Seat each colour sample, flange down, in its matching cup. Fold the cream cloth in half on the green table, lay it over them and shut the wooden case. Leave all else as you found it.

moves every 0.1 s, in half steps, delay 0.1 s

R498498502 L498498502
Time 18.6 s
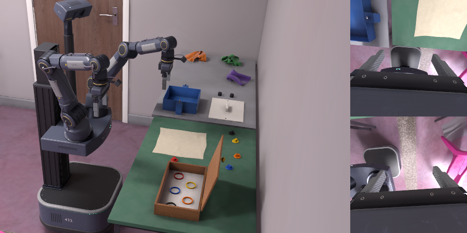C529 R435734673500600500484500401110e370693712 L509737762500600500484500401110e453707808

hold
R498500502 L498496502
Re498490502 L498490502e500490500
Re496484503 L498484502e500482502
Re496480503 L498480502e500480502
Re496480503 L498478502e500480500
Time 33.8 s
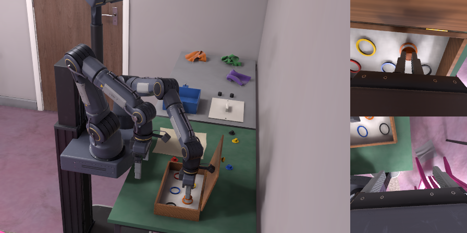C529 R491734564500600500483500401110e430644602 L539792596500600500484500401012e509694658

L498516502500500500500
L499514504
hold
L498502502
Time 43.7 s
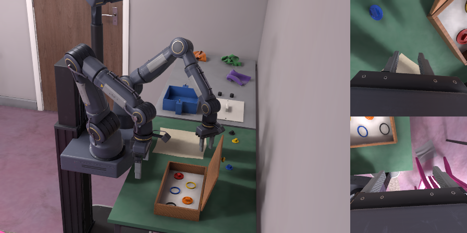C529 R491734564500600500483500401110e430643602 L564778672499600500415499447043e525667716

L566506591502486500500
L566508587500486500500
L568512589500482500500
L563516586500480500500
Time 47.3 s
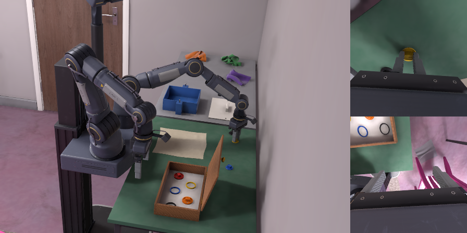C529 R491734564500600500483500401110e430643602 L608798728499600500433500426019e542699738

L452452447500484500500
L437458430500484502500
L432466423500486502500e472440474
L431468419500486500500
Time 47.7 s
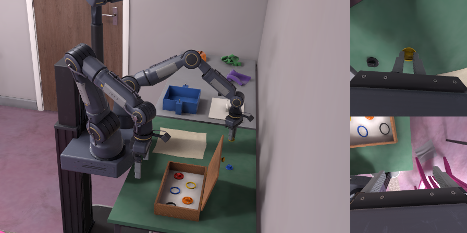C529 R491734564500600500483500401110e430643602 L601790719500600500440500420019e537685734

L429468419500488500500
L429468419500488502500
L430470421500488502500
L431470419498488500500
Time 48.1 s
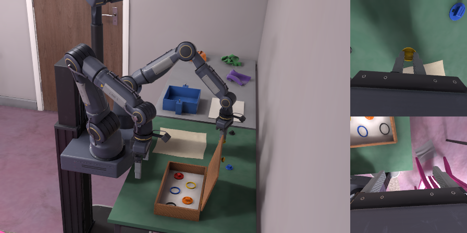C529 R491734564500600500483500401110e430644602 L584783700500600501449501414019e531674726

L433470419498488500500
L431472415500488500500
L437480416500488500500
L442488412500486502500
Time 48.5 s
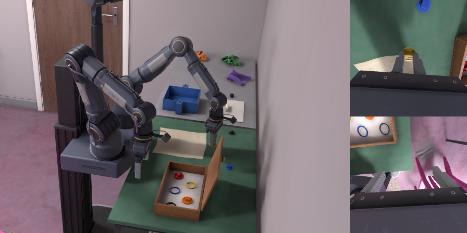C529 R491734564500600500483500401110e430644602 L571777684500600500457500410019e523665717

L445496405500486502500
L451502402500486500500
L457508401498486500500
L463512400498486500500
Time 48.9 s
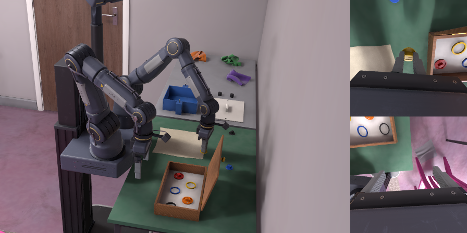C529 R491734564500600500483500401110e430644602 L559775664500600501466501406019e519664703

L465514400498486500500
L463516400500486498500
L463522400500486498500
L466528408498488500500
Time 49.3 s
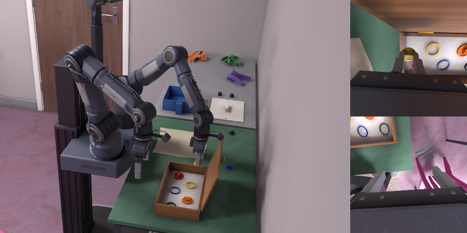C529 R491734564500600500483500401110e430644602 L550779639499600501478501402019e516669687

L473534429498492500500
L481534456
L489522479
hold
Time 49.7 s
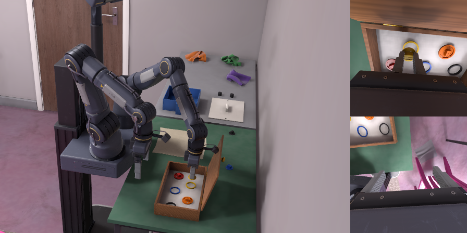C529 R491734564500600500483500401110e430644602 L544786623500600501484501401019e514676674

hold
hold
hold
hold
hold
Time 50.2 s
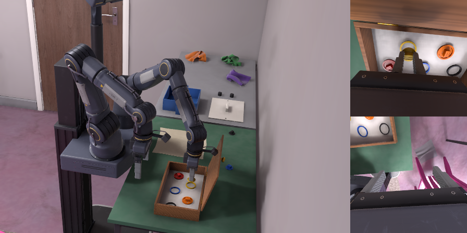C529 R491734564500600500483500401110e430644602 L544787622500600500484500401019e514677674

hold
L499518504
L499536504
L499536504
L500524502498502498500
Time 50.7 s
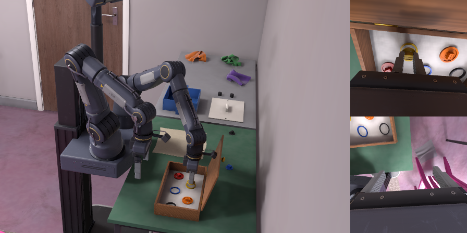C529 R491734564500600500483500401110e430644602 L544792623499600501484500401019e515679673

L499518504
L499516504
L498508502
hold
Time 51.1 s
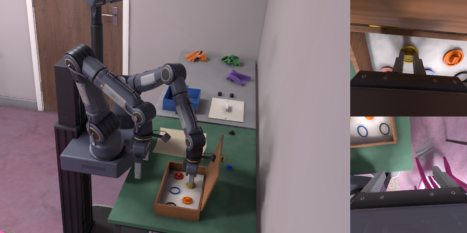C529 R491734564500600500483500401110e430644602 L544796623500600500483500401019e516682672

hold
L498502500500500500516
hold
hold
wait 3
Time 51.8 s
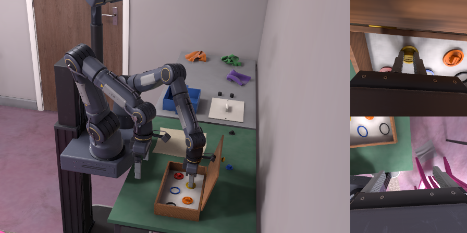C529 R491734564500600500483500401110e430644602 L544796623500600500483500401029e516682671

hold
hold
R509500493 L501486508500496500500
R525506476 L503460518500490500500
R542512457 L507436533500482500500
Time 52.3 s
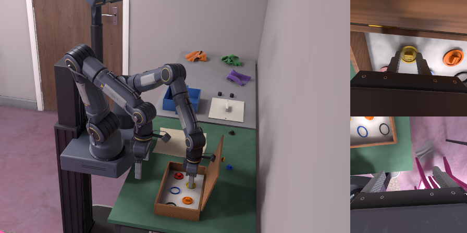C529 R491734564500600500483500401110e431644601 L544796623500600500483500401035e516681672

R558514443 L510422551500476500500
R566516438 L512430569500476500500
R567516435 L515448587500476500500e496448567
R560514441 L517472599500478500500
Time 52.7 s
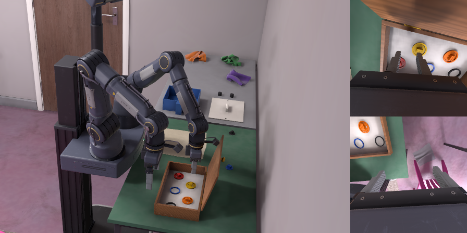C529 R502737553500600501483501401110e445645591 L546782631500600500498500400035e513669681

R548510454 L518492607500480500500
R528506474 L520504604500484500500
R510502488 L524508606500484500500
L531510603500482500500
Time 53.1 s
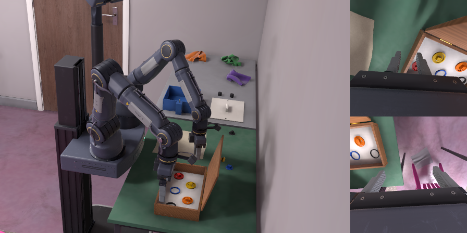C529 R513740541499600501483501401110e457650584 L550778653500600500514500401035e514662695

L537510598500478500500
L545508598502472500500
L550506592502470500500
L554508593500470500500
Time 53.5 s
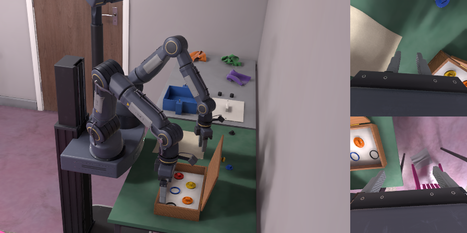C529 R514740541500600500483500401110e457650584 L559780677500600500531500405035e517661706

L556508591500472500500
L556508593500472500500
L556508591500472500500
L554508589500472500500
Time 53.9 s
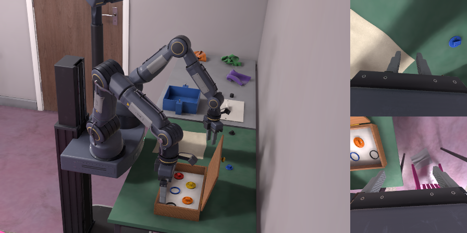C529 R514740541500600500483500401110e457650584 L572782696500600500551500414035e523665715

L556506591500472500500
L556506591500476500500
L556508591500482498500
L558510590500488498500
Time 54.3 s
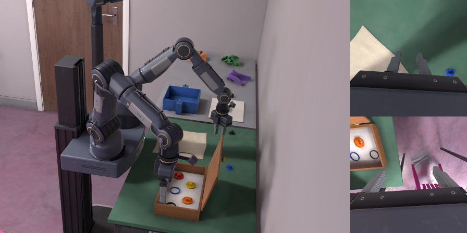C529 R514740541500600500483500401110e457650584 L584784716499600500567500426035e528670723

L558508590500490500500
L555508587500490500500
L556508589502490500500
L550508578502490498500
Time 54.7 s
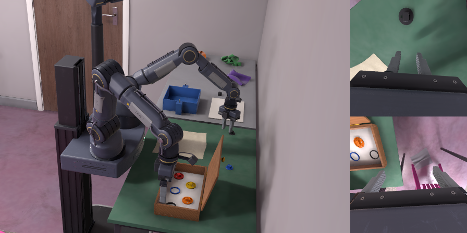C529 R514740541500600500483500401110e457650584 L597786735499600499574500432035e534680732

L539506561500492498500
L524502541
L509500517500498500500
hold
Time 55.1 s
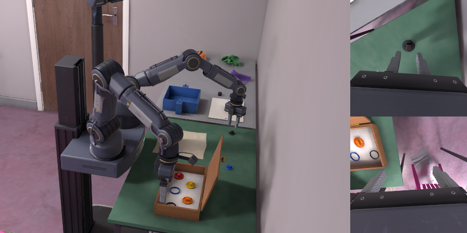C529 R514740541500600500483500401110e457650584 L606787749500600499577500437035e539690738

hold
hold
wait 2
R498496500
hold
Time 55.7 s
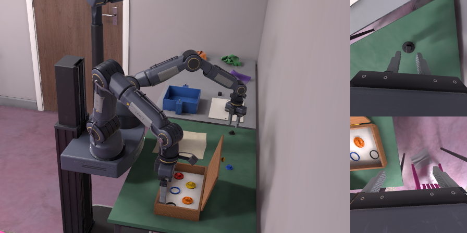C529 R514740541500600500483500401110e457650584 L606787749500600500578500437035e539690738

R496498503
hold
R498498500
L498502498
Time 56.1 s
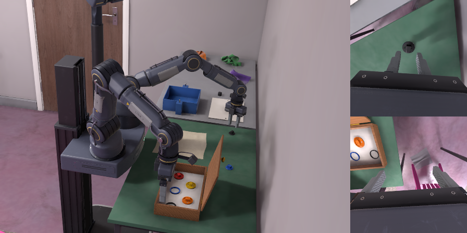C529 R514740541500600500483500401110e457650584 L606787749500600500578500437035e539690738

L498516500
L498530500
L498536502502500498500
L498534500
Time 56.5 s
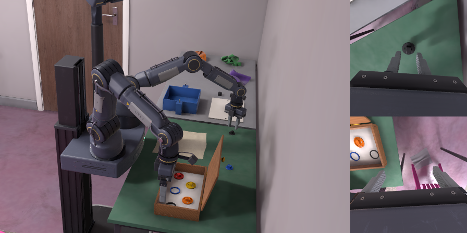C529 R514740541500600500483500401110e457650584 L606791749500600500578500437035e540692738

L498530500
L500522500
L498512500
L498502500
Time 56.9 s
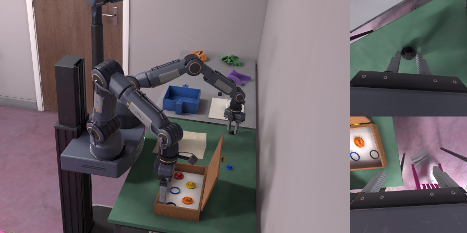C529 R514740541500600500483500401110e457650584 L606798749500600500578500437035e541696738

hold
L498498500500500500465
hold
hold
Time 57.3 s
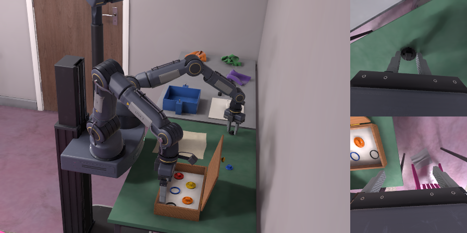C529 R514740541500600500483500401110e457650584 L606798749500600500578500437035e541696738

hold
hold
hold
L498496498
L487478484
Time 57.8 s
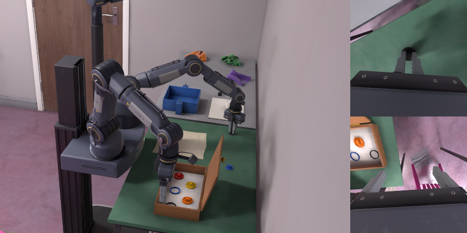C529 R514740541500600500483500401110e457650584 L606798749500600500578500437013e541696738

L476462463
L461460439
L449468419
L444476409
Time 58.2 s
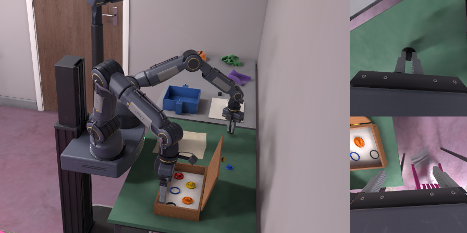C529 R514740541500600500483500401110e457650584 L602793741501600500578500437013e538687734

L444480409
L444482407
L444484407
L446484409
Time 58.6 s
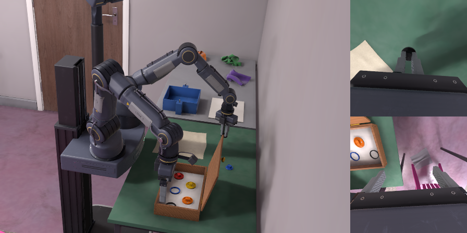C529 R514740541500600500483500401110e457650584 L590788721501600501578500437013e532675724

L446484409
L444482407
L444482407e471476458
L444484407e471478458
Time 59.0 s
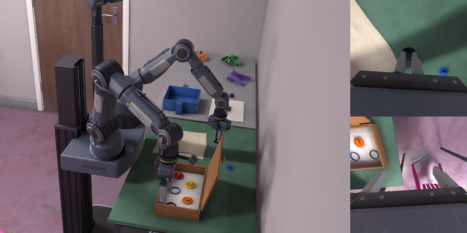C529 R514740541500600500483500401110e457650584 L580785704501600501578500437013e526668713

L446484411e471482452
L444484409
L446484411
L446484409
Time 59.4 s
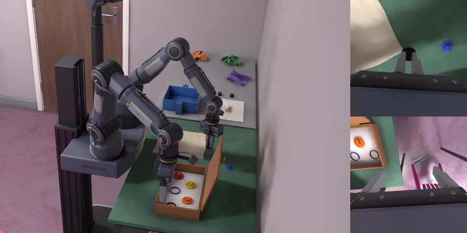C529 R514740541500600500483500401110e457650584 L568782683501600501578500437013e519664702

L446486409
L446488407498502500500
L450490408
L452494408
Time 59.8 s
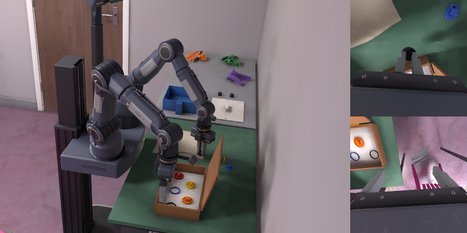C529 R514740541500600500483500401110e457650584 L554778660501600500577500437013e511662691

L454498406
L455500404
L455502402
L458504405
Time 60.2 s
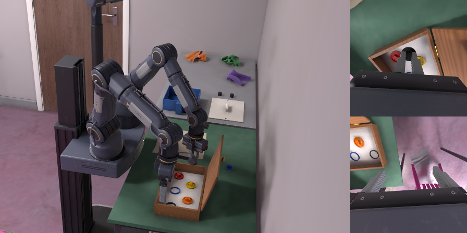C529 R514740541500600500483500401110e457650584 L544778639500600500577500436013e504664679

L457506403
L457506403
L457504403
L457504403
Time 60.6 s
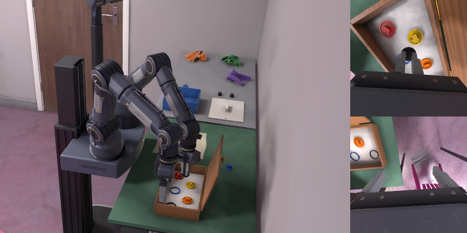C529 R514740541500600500483500401110e457650584 L535779618500600500577500436013e498671666

L457506403
L460512407
L460518411
L470528432
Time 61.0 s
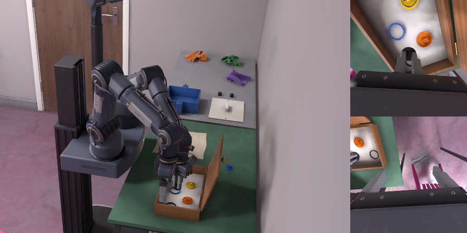C529 R514740541500600500483500401110e457650584 L527781599500600500577500436013e492682655

L479532457
L491522481
hold
hold
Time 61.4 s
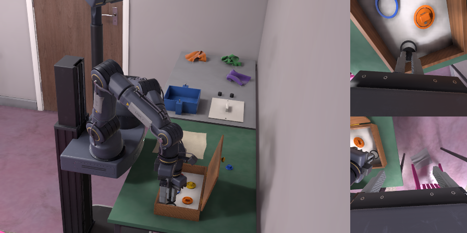C529 R514740541500600500483500401110e457650584 L521787585500600500577500436013e490693648

hold
hold
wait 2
L499498504
hold
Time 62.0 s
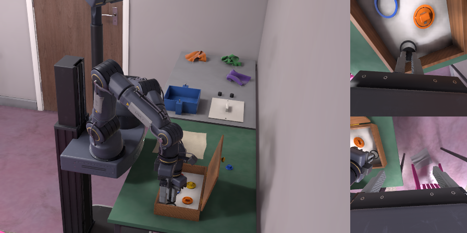C529 R514740541500600500483500401110e457650584 L521787585500600500577500436013e490693648

hold
hold
L498518502
L498536502
L498536502
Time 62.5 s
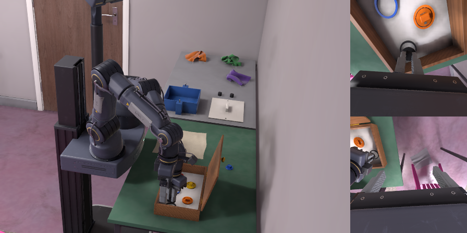C529 R514740541500600500483500401110e457650584 L521789585500600500577500436013e491694648

L498522502500500500500
L498516502
L498514502
L498508502
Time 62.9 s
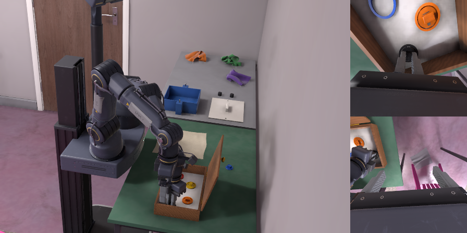C529 R514740541500600500483500401110e457650584 L521795585500600500577500436013e491698647

hold
hold
L498500502500500500516
hold
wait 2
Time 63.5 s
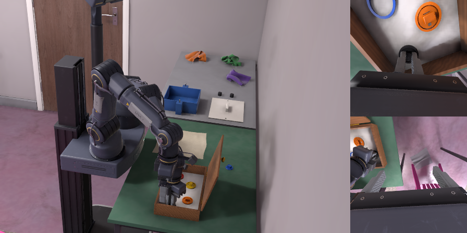C529 R514740541500600500483500401110e457650584 L521796585500600501577500436013e491698647

hold
hold
L501484506500502500500
L502458516
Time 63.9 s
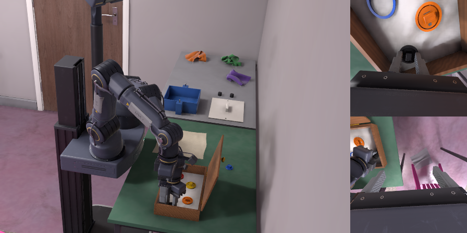C529 R514740541500600500483500401110e457650584 L521796585500600501577500436028e491698647

R503502518500500500460 L504444538500506500500
R512508543500502500460 L508450568500516500500
R522512567498506500460 L513458589500520500500
R529518587498508498500 L515464601500520500500
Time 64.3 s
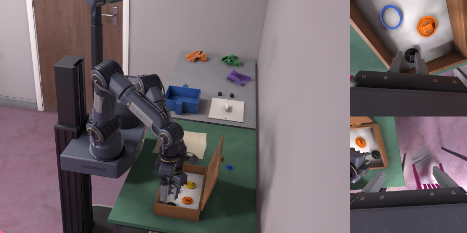C529 R515741544500600500482500402110e457649585 L523787593500600501573500432029e491686652

R532520596500508498460 L516466605500520500500
R535522598502508500460 L516466605500520502500
R535522600500508500467 L516466607500520502500
R535522598500508500500 L516466605502520500500
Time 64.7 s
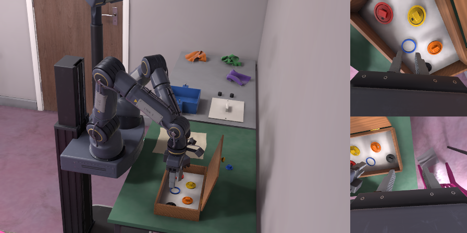C529 R523746564500600500476500403056e458648587 L526779616500600500562500421029e495669666

R535522600500508500500 L516466607502520500500
R533522598500510500500 L516466605500520500500
R533522600502510500500 L518466607500520500500e515458585
R535522598502508498500 L516466607502520500500e511464585
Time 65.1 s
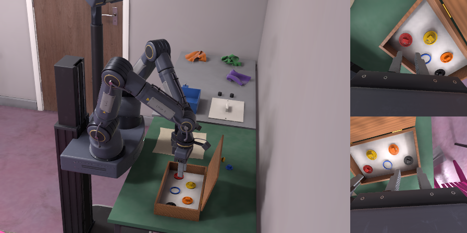C529 R531751585499600499470499405037e466649589 L530772638500600500549500413029e498658683

R535522598500508498500 L516468605502520500500
R533522600500508500500 L516466607502520500500
R533522600500508500500 L516466607500518500500
R535522598500508500500 L516468605500518502500
